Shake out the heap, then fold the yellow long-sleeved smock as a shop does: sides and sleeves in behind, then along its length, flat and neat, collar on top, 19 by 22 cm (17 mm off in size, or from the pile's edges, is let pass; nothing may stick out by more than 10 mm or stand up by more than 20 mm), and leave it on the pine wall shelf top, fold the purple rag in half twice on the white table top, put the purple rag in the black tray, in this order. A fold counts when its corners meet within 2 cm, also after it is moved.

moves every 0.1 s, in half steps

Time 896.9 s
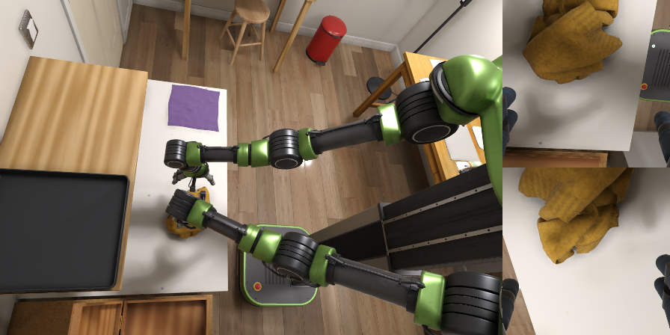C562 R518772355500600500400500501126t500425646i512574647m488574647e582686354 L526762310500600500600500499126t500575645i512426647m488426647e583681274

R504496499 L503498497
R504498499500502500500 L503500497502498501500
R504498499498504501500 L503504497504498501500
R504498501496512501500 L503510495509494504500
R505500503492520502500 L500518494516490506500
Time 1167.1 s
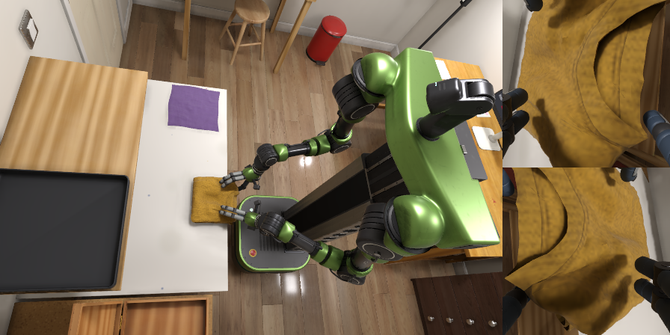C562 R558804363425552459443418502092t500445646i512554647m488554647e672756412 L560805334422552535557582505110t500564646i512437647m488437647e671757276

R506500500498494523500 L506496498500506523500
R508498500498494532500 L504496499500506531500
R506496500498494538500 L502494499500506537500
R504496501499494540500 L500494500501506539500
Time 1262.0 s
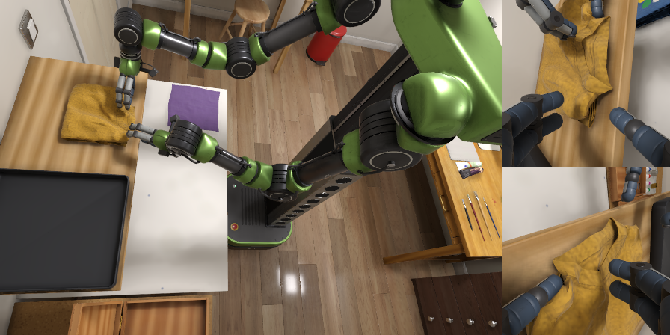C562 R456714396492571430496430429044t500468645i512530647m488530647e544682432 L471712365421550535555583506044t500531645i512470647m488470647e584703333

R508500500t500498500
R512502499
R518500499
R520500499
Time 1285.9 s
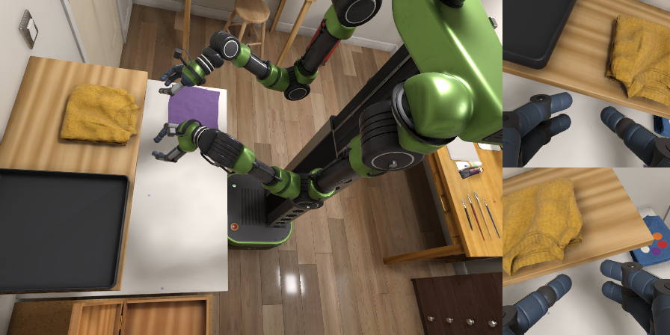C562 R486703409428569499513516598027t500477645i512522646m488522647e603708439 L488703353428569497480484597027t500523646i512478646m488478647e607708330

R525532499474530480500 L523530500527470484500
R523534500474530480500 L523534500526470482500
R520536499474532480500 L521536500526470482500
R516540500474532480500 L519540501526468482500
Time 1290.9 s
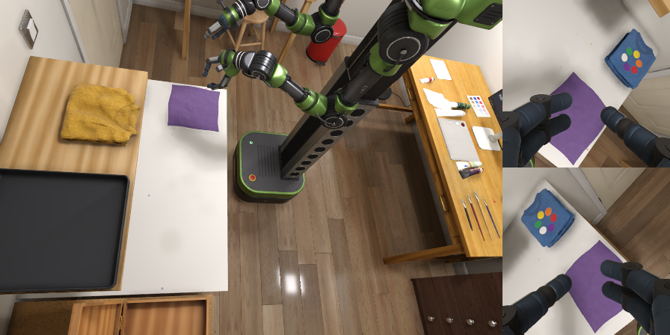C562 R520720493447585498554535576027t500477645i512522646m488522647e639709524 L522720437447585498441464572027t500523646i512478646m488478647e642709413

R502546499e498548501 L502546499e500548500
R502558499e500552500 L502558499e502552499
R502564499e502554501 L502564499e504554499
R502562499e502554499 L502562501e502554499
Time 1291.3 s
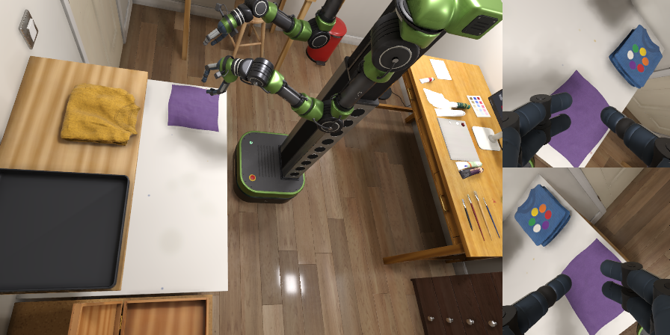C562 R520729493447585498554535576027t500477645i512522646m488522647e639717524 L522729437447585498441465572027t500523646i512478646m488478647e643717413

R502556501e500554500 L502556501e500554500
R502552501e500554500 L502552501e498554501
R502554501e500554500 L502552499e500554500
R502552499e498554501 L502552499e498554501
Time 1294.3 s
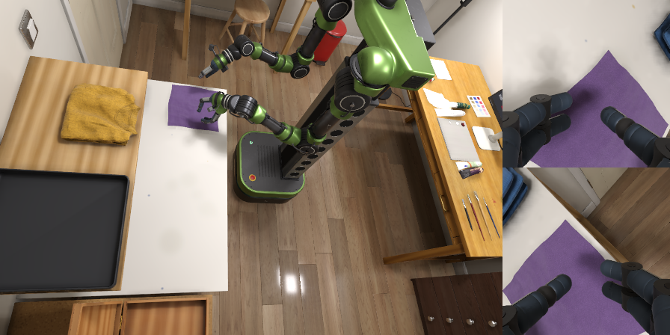C562 R520780493447585499555535576027t500477645i512522646m488522647e639769524 L522780437447585498440465572027t500523646i512478646m488478647e642769413

R482508497497508490500 L482508503504492491500
R474512495498512486500 L472512504505488486500
R465518493497516480500 L464516504505484482500
R461520492496520478500 L457520503504480478500
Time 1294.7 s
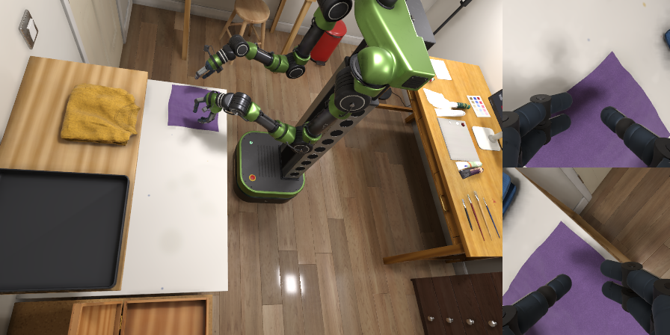C562 R516782493455589501563531571027t500477645i512522646m488522647e632769522 L517782438455589496433468567027t500523646i512478646m488478647e635769414

R456522491496522476500 L454522505506478476500
R456522491495522474500 L454522505506478476500
R454522492495522474500 L454522505506478476500
R454522492495522474500 L454522505506480476500
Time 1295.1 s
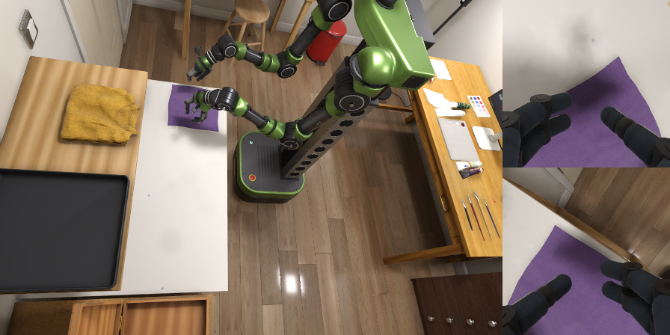C562 R508786491468595503575523562027t500477645i512522646m488522647e620767519 L509786439468595494421477557027t500523646i512478646m488478647e623767417

R454522492496522476500 L452522505506480476500
R454522492496520476500 L452522505506478476500
R454522492497520474500 L451522503506478476500
R454522492497522474500 L453524503508478475500
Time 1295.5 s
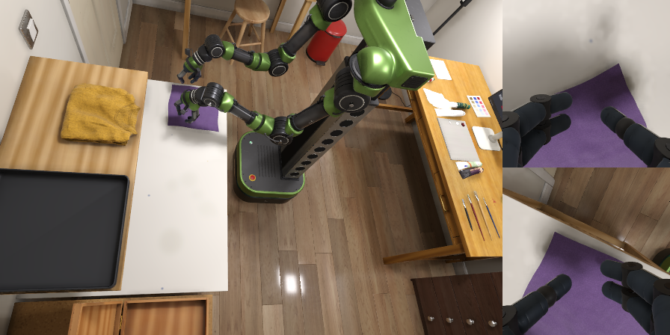C562 R501791490483598504585513552027t500477645i512522646m488522647e607764516 L501790439483598495412487546027t500523646i512478646m488478647e610763419

R454524492495522474500 L453524503508478475500
R456522491496522476500 L454524505506478476500
R459520493496520478500 L455520504504480478500
R463518494497518480500 L461518502505482480500
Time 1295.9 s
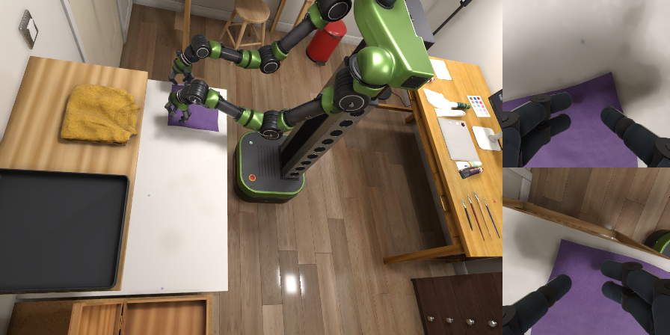C562 R493795488498600502591501541027t500477645i512522646m488522647e595758513 L494795440498600497406499534027t500523646i512478646m488478647e597758421

R472514497498514486500 L471512502505488486500
R483508498497508490500 L482508501504492491500
R491504498498504494500
R498500499499502498500
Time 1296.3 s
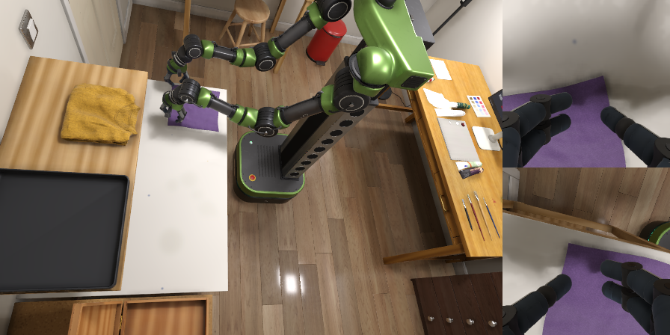C562 R490796488504600501593496536027t500477645i512522646m488522647e588754512 L490796440503600499405504530027t500523646i512478646m488478647e590754422

L500500500500498500500
hold
hold
hold
R502500499 L502500501
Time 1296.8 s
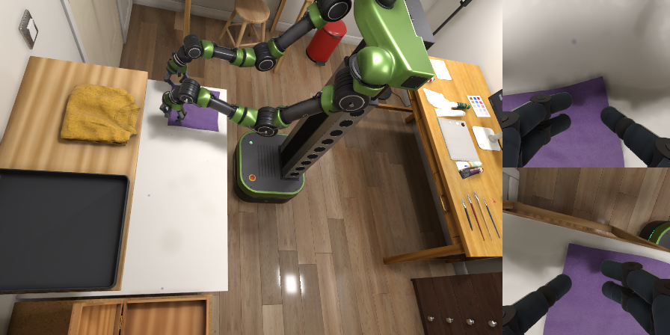C562 R490796488504600502593496536027t500477645i512522646m488522647e588754512 L490796440504600499404504529027t500523646i512478646m488478647e590753422

R500502500 L502502501
R500508500500498500500 L502508501500502500500
R498512501 L501512502
R498514501500498500500 L501514502500504500500
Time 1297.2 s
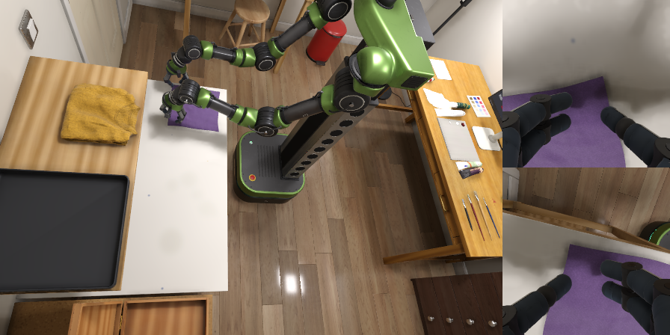C562 R490798488504600502593496537027t500477645i512522646m488522647e588754512 L490798440504600499405504530027t500523646i512478646m488478647e590754422

R498516501500498500500 L499516502
R498516501 L499516502
R500516500500496500500 L501516502500502500500
R501516502 L501516502500504500500
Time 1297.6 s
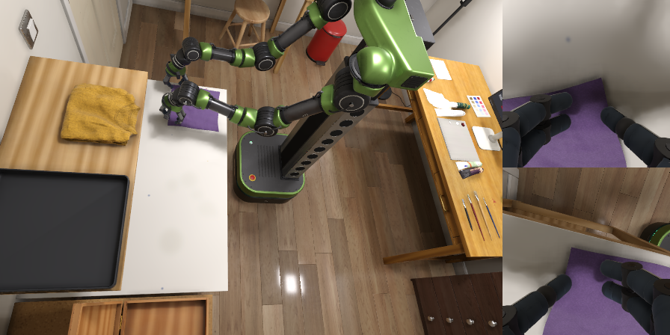C562 R489801488504600502592496538027t500477645i512522646m488522647e587754512 L490801441504600499405504532027t500523646i512478646m488478647e590753422

R501516502 L502516501
R500516500 L502516501
R502516499 L502514499
R502512499 L502512499
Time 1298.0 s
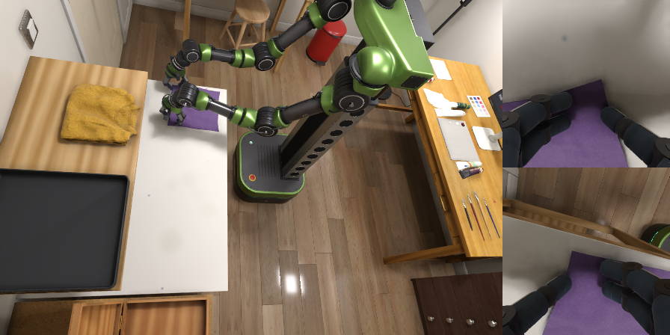C562 R489804488504600502592496539027t500477645i512522646m488522647e587754512 L490804441504600499406504533027t500523646i512478646m488478647e590753422

L502508499
R502504499 L502506499
Lt500501500
hold
R502504499500498500500t500499501 Lt500502500
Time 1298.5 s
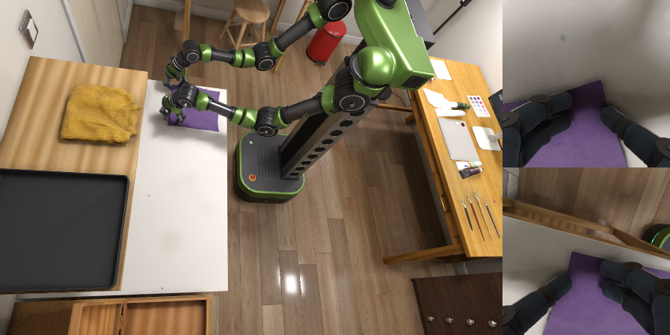C562 R489804488504600502592496539027t500478645i512522646m488522647e588754512 L490804441503600499406503533027t500522645i512478646m488478647e590753422

hold
hold
Rt500498501 Lt500503501
R504504501t500502500i500499500m500497500 L504504499t500499500i500502499m500502499
Rt500505498i500496499m500495498 L506504498t500494498i500506498m500506498
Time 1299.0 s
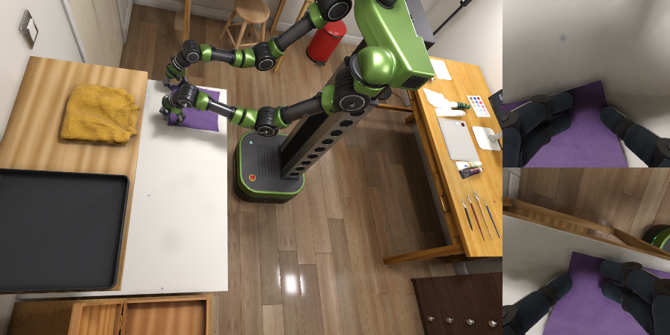C562 R489804488503600501592497539026t500478645i512522646m488521647e588754513 L490804441503600499406503533026t500522645i512479646m488479646e590753422

R507504502t500511496i500491497m500491497 Lt500486496i500511497m500511497
Rt500517494i500487496m500488496 L508504498t500479491i500516494m500516494
R509500502t500520491i500484494m500485494 L510502497t500502502i500499502m500499502
R507498502t500515494i500487496m500488496 Lt500506503i500497502m500497502
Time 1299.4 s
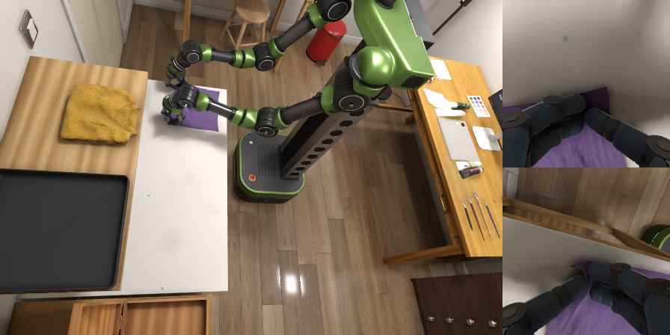C562 R490805488504600502592496539000t500494639i512510643m488510643e588754513 L490805441504600499406504533005t500511642i512489644m488489644e591754422

R506498500t500508497i500492498m500492498 L506498498t500504503i500498502m500498502
R504498501t500504499i500495499m500495499 L506500498t500504502i500498501m500498501
R504498501t500505499i500495499m500494499 L506500498t500497500i500502500m500502500
R507498502t500504499i500496499m500495499 L508500498t500490497i500507498m500507498
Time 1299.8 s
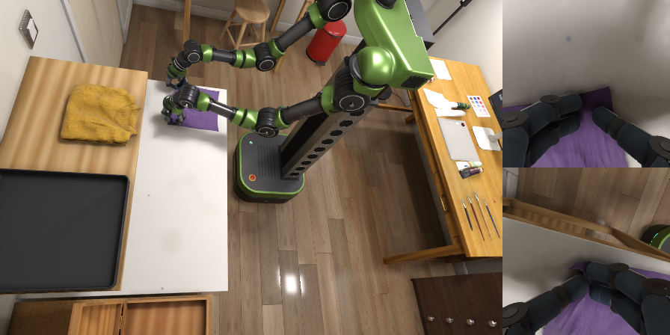C562 R490805489504600502592496539000t500493641i512509644m488509644e589755513 L491805441503600499406504533009t500514644i512488645m488488645e591754421

Rt500506498i500494498m500493498 Lt500482492i500513495m500514495
R507500502i500494498 L506500498t500483492i500513495m500513495
Rt500510496i500491497m500491497 L506498498i500510496m500510496
R507500502 Lt500495499i500506499m500506499
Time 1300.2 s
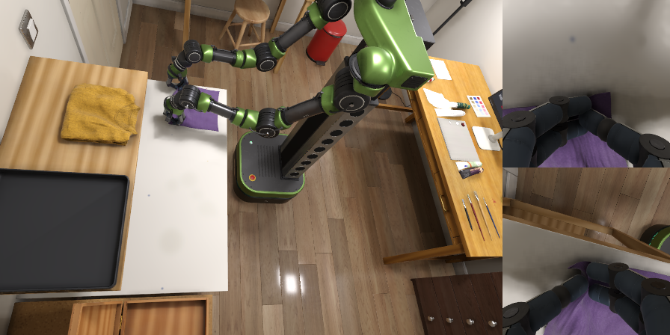C562 R491805489504600502592496539000t500493641i512509644m488509644e589755513 L492805440504600499406504533000t500502639i512496642m488496642e592755421

R507500502t500517492i500486494m500485494 L506498498t500510506i500493504m500493504
R507500502t500517491m500485493 L506498498t500506504i500496502m500496502
Rt500516492 Lt500508504i500494503m500494503
Rt500515492i500487494m500486494 Lt500506503i500496502m500494502
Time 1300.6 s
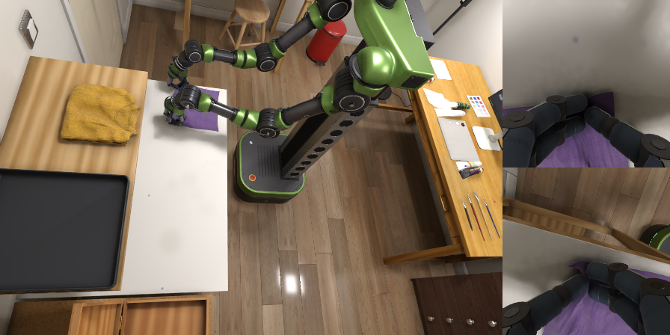C562 R491805489504600502592496539000t500493642i512509644m488509645e590755513 L492804440503600499406504533000t500508643i512492645m488492645e592755421

Rt500514493i500487495m500487494 Lt500507503m500495502
Rt500517491i500485493m500485493 Lt500505502m500497501
R504500501t500520489i500483492m500483492 L504502499t500498499i500502499m500503499
Rm500482491 Lt500492497i500506498m500507498
Lt500488494i500509496m500510496
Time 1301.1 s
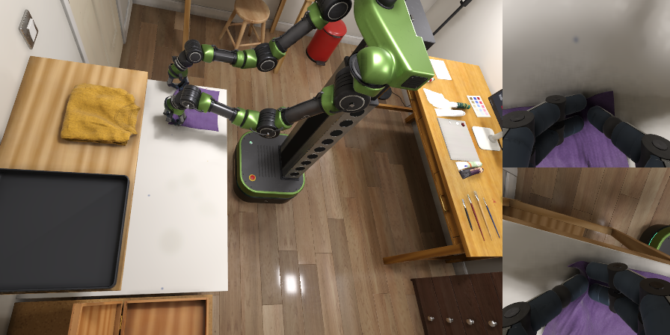C562 R492805489504600502592496539000t500493642i512509644m488509645e590755513 L492804440504600499406504533000t500509644i512492645m488492645e592755421

Lt500490495
Lt500491496i500508497m500508497
Rt500521488i500482491 Lt500484491i500514494m500514493
Lt500481488i500516492m500516491
Lt500506504i500497503m500498503
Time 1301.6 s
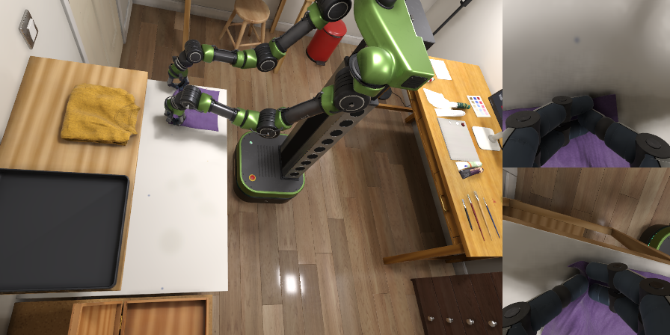C562 R492805489504600502592496539000t500493642i512509644m488509645e590756513 L492805440504600499406504533000t500501640i512498644m488498643e593755421

Lt500505505i500499503m500499503
hold
Lt500499502i500502501m500502501
Lt500498502i500503501m500503501
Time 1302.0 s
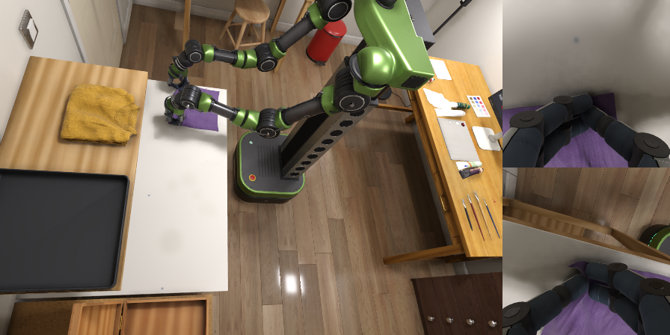C562 R492805489504600502592496539000t500493642i512509644m488509645e590756513 L492804440503600499406503533000t500504645i512497647m488497647e592755421

Lt500497501
Lt500490495i500510496m500510496
Lt500478486i500519489m500519489
Lt500471479i500526484m500526484
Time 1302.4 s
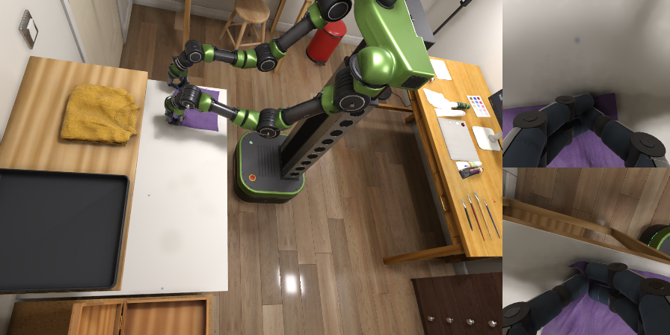C562 R492805489504600502592496539000t500493642i512509644m488509645e590755513 L493804440504600499406504533000t500501644i512499647m488498647e592755421

Lt500473481i500525485m500525485
Lt500476483i500523486m500523486
Lt500477484i500521487m500521487
Lt500479485i500519488m500519488
hold
R502498499 L502498499m500519489
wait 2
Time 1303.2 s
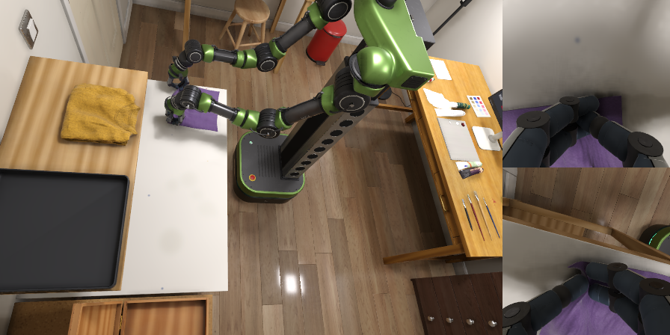C562 R492804489504600502592496539000t500493642i512508644m488509645e590756513 L493805440504600499406504533000t500497642i512503645m488503645e593755421

hold
hold
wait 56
L502496501
L502492501
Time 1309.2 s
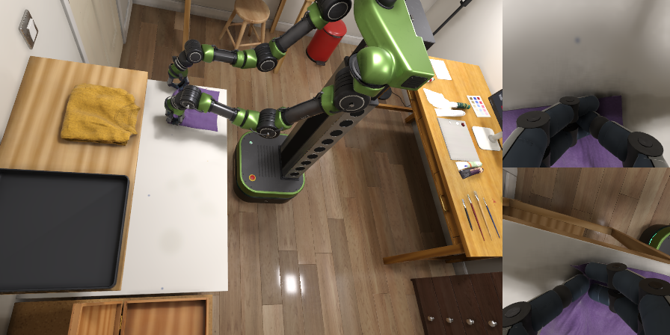C562 R492804489504600502592496539000t500494641i512508644m488508645e590755513 L493804440504600499406504533000t500497642i512503645m488504645e593755421

L502490499
L502488499
L500488500
L500488500i500519489m500518489
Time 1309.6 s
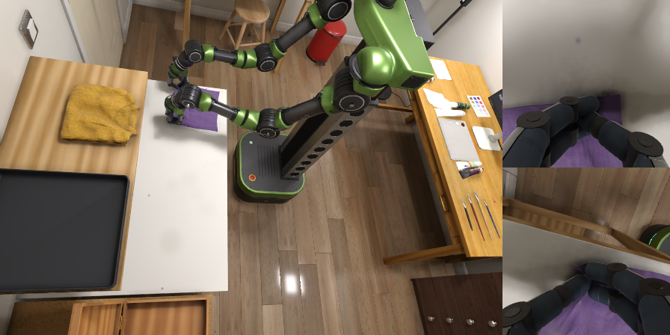C562 R492804489504600502592496539000t500494641i512508644m488508645e590756513 L493803440504600499406504533000t500497642i512503645m488504644e593755421

L501492502t500489492i500509494m500508494
Lt500511500i500488500m500488500
L501496504t500524503i500476502m500481502
L502498506499500498500t500524503i500478502m500474503
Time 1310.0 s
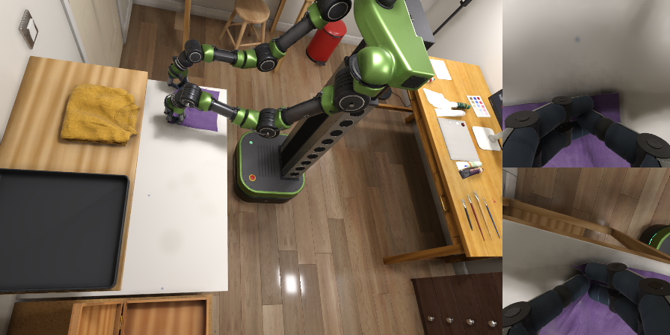C562 R492804489504600502592496539000t500494641i512508644m488508645e590756513 L492802440504600499406504533000t500507642i512491645m488495644e592755421

L500498506t500526505i500478504m500478504
L500498506t500513502m500486502
L500496506499500498500t500505501
L500496506m500497500
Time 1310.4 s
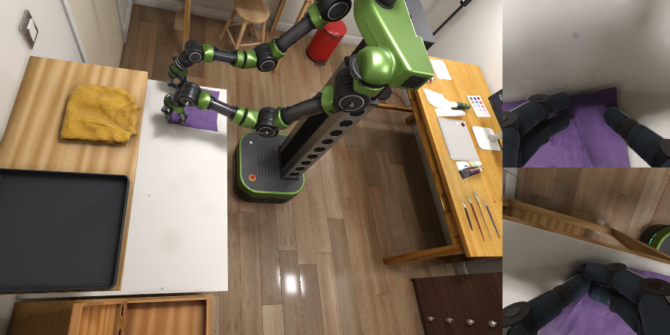C562 R492804489504600502592496539000t500494641i512508644m488508645e590756513 L492802441505600499406505533032t500526645i512476647m488476647e591754422

L500496506m500499500
L500498506499500498500
L500498506t500499501i500500499m500501500
L500498506
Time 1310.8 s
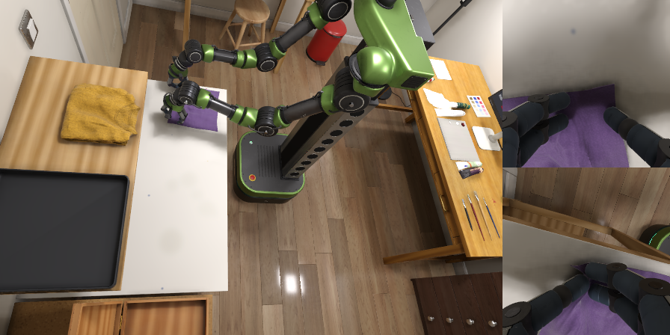C562 R492804489504600502592496539000t500494641i512508644m488508645e590756513 L492802442506600498406506533032t500525646i512476647m488476647e590754422

L500498506t500499500
L500498506499500498500
L500498506
hold
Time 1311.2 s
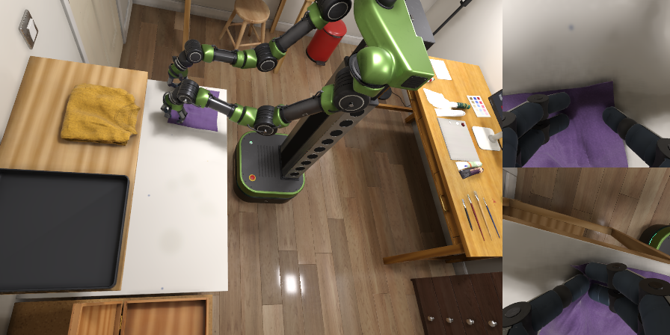C562 R492804489504600502592496539000t500494641i512508644m488508645e590756513 L491802443507600498406507533031t500524645i512476646m488477647e589753423

hold
L502502501
L502506501
L502508501
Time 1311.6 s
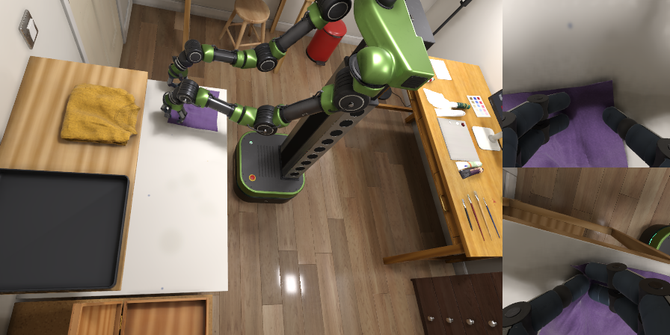C562 R492804489504600502592496539000t500494641i512508644m488508645e590756513 L491802444507600498406507533031t500524645i512476646m488477647e589753423

L502510499
L502510499
L502508499
L502506499
